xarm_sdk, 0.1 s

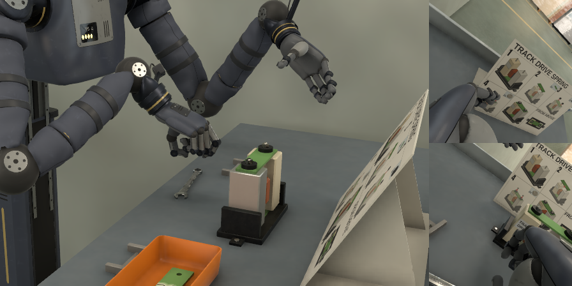R 394 -10 86, 6 15 -99, 96 26 10, 16, tips 17 26 106, 17 68 108, 7 44 74, -10 40 66, -21 39 60. L 577 125 264, 27 -90 -33, -80 -40 44, 96, tips 15 12 123, 21 -106 124, 4 -106 125, -13 -107 122, -28 -104 102. Base. Camera 1103 -1195 585, -46 83 -32, 87 50 3
right.set_servo_cartesian([393.6, -9.8, 86.5, 174.1, -7.1, 106.2])
right.set_gripper_position(137)
right.move_thumb(17.2, 25.6, 106.4)
right.move_index(17.0, 68.3, 107.9)
right.move_middle(6.7, 43.9, 74.5)
right.move_ring(-9.7, 40.1, 65.6)
right.move_little(-21.4, 39.2, 59.5)
left.set_servo_cartesian([577.2, 124.6, 264.3, 126.8, -56.8, -15.4])
left.set_gripper_position(850)
left.move_thumb(15.0, 12.0, 123.1)
left.move_index(21.1, -105.6, 124.2)
left.move_middle(4.0, -106.2, 125.3)
left.move_ring(-12.6, -106.9, 121.5)
left.move_little(-28.2, -104.4, 102.2)
base.move(0.0, 0.0, 0.0)

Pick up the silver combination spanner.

right.set_servo_cartesian([370.5, 11.2, 65.4, 178.7, -9.4, 106.5])
right.set_gripper_position(136)
right.move_thumb(16.6, 25.7, 107.1)
right.move_index(16.9, 68.4, 107.9)
right.move_middle(6.6, 43.9, 74.6)
right.move_ring(-9.8, 40.5, 65.7)
right.move_little(-21.2, 39.2, 59.6)
left.set_servo_cartesian([577.4, 124.6, 264.1, 126.8, -56.8, -15.4])
